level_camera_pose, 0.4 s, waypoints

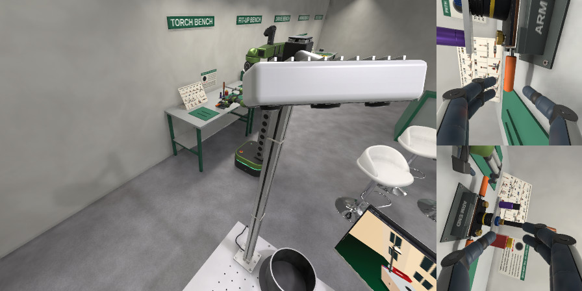R 209 870 2376, -95 22 23, -26 -96 -14, 43, tips 0 -31 145, 12 30 146, -12 30 146. L 41 1009 2296, -72 34 60, 25 94 -22, 44, tips 0 31 145, 12 -30 147, -12 -30 146. Base. Camera 1866, 1 59 81, 100 -1 0
R552717844405522523474404486043t500500500i500500500m500500500 L510752824428534560525594478044t500500500i500500500m500500500 B500500500

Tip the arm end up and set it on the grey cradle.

R560723853425524561516417553043 L510752824428534560525594478043
